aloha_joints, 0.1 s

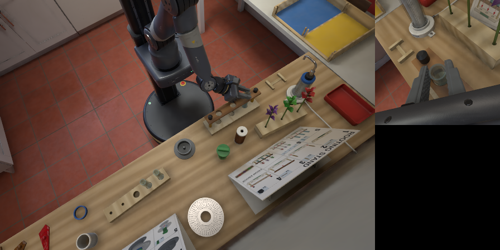R joints -6 40 115 -73 -44 -151, 475 193 938, 41 71 -57, 86 -51 0, 25. Torso joints 531. Base. Camera 820 -246 1815, -39 14 -91, 53 84 -10
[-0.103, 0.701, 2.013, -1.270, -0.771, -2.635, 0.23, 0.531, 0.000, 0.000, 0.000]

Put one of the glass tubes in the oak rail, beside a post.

[-0.104, 0.709, 2.012, -1.264, -0.770, -2.644, 0.18, 0.531, 0.000, 0.000, 0.000]
